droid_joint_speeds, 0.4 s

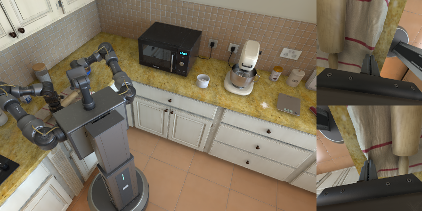R joints 111 18 -113 106 -69 15 -116, 503 -138 257, 0 0 -100, 92 38 0, 2. L joints 111 16 -107 128 -69 9 -46, 396 109 260, 0 0 -100, -92 -38 0, 2. Torso joints 711. Base. Camera -767 249 1398, 50 -48 -72, -67 -74 2

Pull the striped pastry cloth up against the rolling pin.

[0.14, -0.23, -0.03, -0.62, -0.11, 0.36, -0.39, 1.00, 0.25, 0.15, -0.07, -0.40, -0.05, 0.37, -0.54, 0.99, -0.002, 0.000, 0.000, 0.000]
